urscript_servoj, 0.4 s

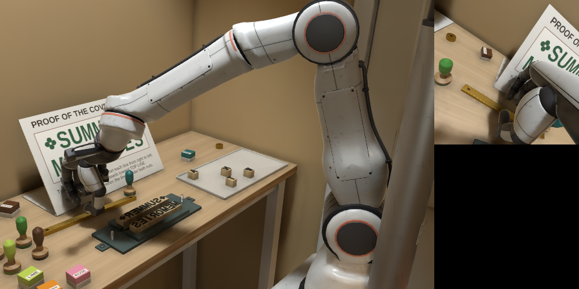R joints -27 10 114 -48 31 53, 611 225 26, 2 1 -100, 100 -4 2, 12, tips 24 42 155, 25 91 156, 9 62 105, -14 57 94, -30 56 85. Torso joints 372. Base. Camera -209 731 571, 60 -71 -37, -75 -66 5
servoj([-0.4659, 0.1728, 1.9951, -0.8407, 0.5475, 0.9224])
rq_move(232)
set_thumb([0.024, 0.042, 0.155])
set_index([0.025, 0.091, 0.156])
set_middle([0.009, 0.062, 0.105])
set_ring([-0.014, 0.057, 0.094])
set_little([-0.030, 0.056, 0.085])
set_torso([0.372])
set_base([0.000, 0.000, 0.0000])

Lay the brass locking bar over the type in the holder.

servoj([-0.4673, 0.1742, 1.9995, -0.8511, 0.5422, 0.9373])
set_index([0.025, 0.090, 0.157])
set_middle([0.009, 0.062, 0.106])
set_ring([-0.015, 0.057, 0.093])
set_little([-0.030, 0.056, 0.084])
